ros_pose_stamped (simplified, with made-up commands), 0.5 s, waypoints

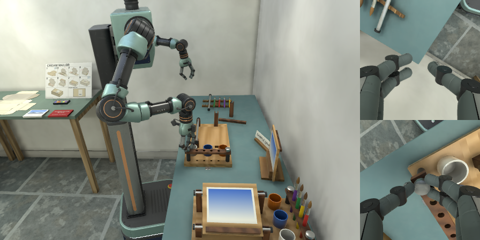R 223 -320 99, -1 0 -100, 65 76 0, 15, tips 0 -16 143, 12 15 145, -12 17 146. L 372 423 192, 15 3 -99, -97 -21 -15, 22, tips 0 20 146, 12 -19 147, -12 -19 146. Base. Camera 83 -1253 767, 11 87 -48, 99 -16 -6
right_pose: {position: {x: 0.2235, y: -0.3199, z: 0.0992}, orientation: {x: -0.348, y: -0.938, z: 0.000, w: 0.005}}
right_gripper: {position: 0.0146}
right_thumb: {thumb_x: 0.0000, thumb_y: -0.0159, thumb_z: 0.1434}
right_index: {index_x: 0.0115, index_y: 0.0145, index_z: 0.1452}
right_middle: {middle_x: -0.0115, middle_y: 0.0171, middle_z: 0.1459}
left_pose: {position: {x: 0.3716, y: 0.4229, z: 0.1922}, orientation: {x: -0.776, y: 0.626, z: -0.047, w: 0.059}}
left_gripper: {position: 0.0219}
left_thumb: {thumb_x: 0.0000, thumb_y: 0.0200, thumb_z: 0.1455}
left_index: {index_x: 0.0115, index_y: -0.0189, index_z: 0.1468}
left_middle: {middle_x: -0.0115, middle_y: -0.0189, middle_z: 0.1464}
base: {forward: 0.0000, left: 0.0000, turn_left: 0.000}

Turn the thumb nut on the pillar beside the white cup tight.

right_pose: {position: {x: 0.2258, y: -0.3194, z: 0.0999}, orientation: {x: -0.573, y: -0.820, z: -0.001, w: 0.001}}
right_gripper: {position: 0.0003}
right_thumb: {thumb_x: 0.0000, thumb_y: -0.0034, thumb_z: 0.1387}
right_index: {index_x: 0.0115, index_y: 0.0068, index_z: 0.1429}
right_middle: {middle_x: -0.0115, middle_y: 0.0031, middle_z: 0.1409}
left_pose: {position: {x: 0.3720, y: 0.4225, z: 0.1922}, orientation: {x: -0.776, y: 0.626, z: -0.047, w: 0.059}}
left_gripper: {position: 0.0216}
left_thumb: {thumb_x: 0.0000, thumb_y: 0.0198, thumb_z: 0.1457}
left_index: {index_x: 0.0115, index_y: -0.0189, index_z: 0.1467}
left_middle: {middle_x: -0.0115, middle_y: -0.0191, middle_z: 0.1463}
base: {forward: 0.0001, left: -0.0001, turn_left: 0.000}
